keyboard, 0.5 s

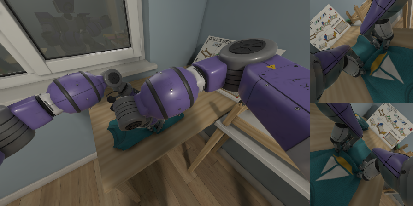R -8 388 270, 1 100 2, 63 -2 78, 3, tips 15 33 125, 22 50 126, 6 52 126, -12 48 122. L -59 389 358, 2 100 1, -98 2 -20, 2, tips 15 -34 125, 22 -51 126, 4 -51 126, -13 -47 121. Base. Head -12 42. Camera 1187, 0 67 74, 100 0 0

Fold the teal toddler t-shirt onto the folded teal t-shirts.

R> r7 w1 x3 L> r7 s1 x2
